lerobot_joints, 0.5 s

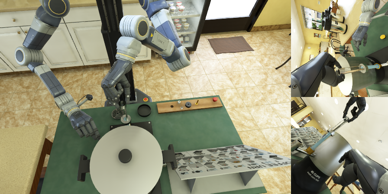R joints 62 45 -110 80 36 20 -1, 568 -82 185, 68 41 -61, 39 50 77, 30, tips 15 15 124, 15 78 125, 7 44 74, -10 40 66, -21 39 59. L joints 20 56 -47 106 36 -88 -29, 541 54 388, 54 22 -81, -39 92 -1, 10, tips 15 -29 124, 15 -63 125, 7 -45 62, -10 -43 56, -22 -42 51. Torso joints 649. Base. Camera 830 113 807, -59 4 -81, 10 100 -2
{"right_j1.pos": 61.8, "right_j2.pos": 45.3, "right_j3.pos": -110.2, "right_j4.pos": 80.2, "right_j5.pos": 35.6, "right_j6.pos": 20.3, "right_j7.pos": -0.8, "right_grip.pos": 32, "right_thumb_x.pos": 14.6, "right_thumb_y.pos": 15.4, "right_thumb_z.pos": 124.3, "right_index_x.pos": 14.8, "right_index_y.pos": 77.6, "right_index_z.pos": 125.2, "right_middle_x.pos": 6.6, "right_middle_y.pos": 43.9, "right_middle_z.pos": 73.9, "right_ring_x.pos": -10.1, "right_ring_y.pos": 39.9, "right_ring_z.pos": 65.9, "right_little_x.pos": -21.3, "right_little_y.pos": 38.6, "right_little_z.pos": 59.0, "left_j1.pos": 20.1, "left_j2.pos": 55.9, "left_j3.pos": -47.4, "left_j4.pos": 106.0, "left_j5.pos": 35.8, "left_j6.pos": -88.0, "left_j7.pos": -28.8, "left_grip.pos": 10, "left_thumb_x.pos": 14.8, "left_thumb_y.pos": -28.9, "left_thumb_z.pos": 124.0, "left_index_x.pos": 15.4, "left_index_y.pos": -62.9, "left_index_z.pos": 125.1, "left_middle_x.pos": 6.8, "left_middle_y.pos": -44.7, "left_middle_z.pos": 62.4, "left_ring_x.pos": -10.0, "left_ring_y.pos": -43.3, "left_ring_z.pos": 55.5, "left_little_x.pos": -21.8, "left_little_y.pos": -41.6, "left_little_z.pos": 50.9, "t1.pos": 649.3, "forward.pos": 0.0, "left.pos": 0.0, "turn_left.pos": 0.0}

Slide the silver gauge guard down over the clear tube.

{"right_j1.pos": 61.8, "right_j2.pos": 45.3, "right_j3.pos": -110.2, "right_j4.pos": 80.2, "right_j5.pos": 35.6, "right_j6.pos": 20.3, "right_j7.pos": -0.8, "right_grip.pos": 31, "right_thumb_x.pos": 14.7, "right_thumb_y.pos": 16.2, "right_thumb_z.pos": 124.2, "right_index_x.pos": 14.8, "right_index_y.pos": 77.2, "right_index_z.pos": 125.2, "right_middle_x.pos": 6.6, "right_middle_y.pos": 43.9, "right_middle_z.pos": 74.0, "right_ring_x.pos": -10.2, "right_ring_y.pos": 39.8, "right_ring_z.pos": 65.9, "right_little_x.pos": -21.2, "right_little_y.pos": 38.9, "right_little_z.pos": 58.2, "left_j1.pos": 20.2, "left_j2.pos": 55.2, "left_j3.pos": -48.2, "left_j4.pos": 106.2, "left_j5.pos": 35.0, "left_j6.pos": -87.8, "left_j7.pos": -28.9, "left_grip.pos": 0, "left_thumb_x.pos": 16.8, "left_thumb_y.pos": -41.9, "left_thumb_z.pos": 121.0, "left_index_x.pos": 17.1, "left_index_y.pos": -50.6, "left_index_z.pos": 121.6, "left_middle_x.pos": 6.8, "left_middle_y.pos": -44.8, "left_middle_z.pos": 62.5, "left_ring_x.pos": -10.1, "left_ring_y.pos": -43.6, "left_ring_z.pos": 55.3, "left_little_x.pos": -21.3, "left_little_y.pos": -41.2, "left_little_z.pos": 51.8, "t1.pos": 649.4, "forward.pos": 0.0, "left.pos": 0.1, "turn_left.pos": 0.0}
